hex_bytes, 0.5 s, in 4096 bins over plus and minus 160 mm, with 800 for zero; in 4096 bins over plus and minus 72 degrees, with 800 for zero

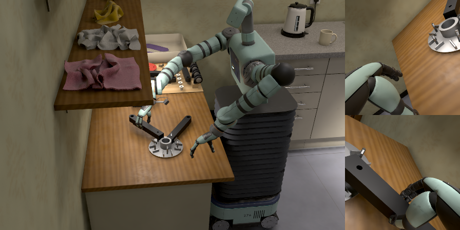R -144 1060 1576, 1 100 -1, -72 0 -69, 28, tips 12 18 104, 18 59 106, 4 60 105. L 132 1018 1295, 0 100 0, 96 0 27, 81, tips 13 10 103, 18 -89 104, 3 -89 105. Base. Camera 1123, 0 54 84, 100 0 0

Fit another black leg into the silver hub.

80A7E7817800800800D3F800800800800800800800800800800800800800800800000800800800800800800800800800800800800
